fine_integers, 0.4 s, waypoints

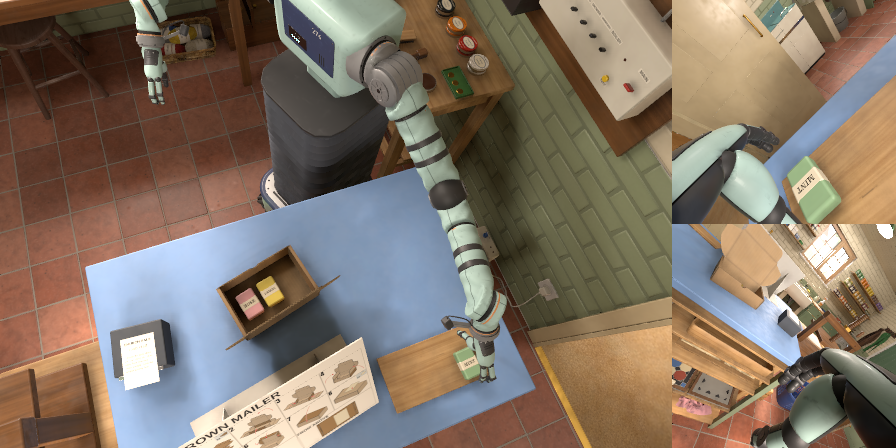R 408 -212 1032, 12 12 -99, 69 70 17, 52, tips 13 7 105, 18 72 106, 3 72 105. L 275 823 949, 0 -1 -100, -33 -94 1, 81, tips 13 20 99, 18 -98 99, 4 -99 100. Base. Camera 629 587 2031, -29 -20 -93, -73 68 8
40823,-21179,103234,11671,28330,2437,5218,1272,719,10468,1762,7175,10567,309,7220,10516,27486,82251,94944,30857,-5291,51,8060,1293,1962,9862,1777,-9804,9923,352,-9869,10021,0,0,0

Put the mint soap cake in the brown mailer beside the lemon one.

40808,-21178,103255,11671,28330,2431,5263,1281,685,10469,1752,7136,10566,314,7185,10520,27184,83655,94175,30947,-5315,-48,8060,1288,2026,9818,1773,-9818,9915,353,-9950,9994,-7,13,-2
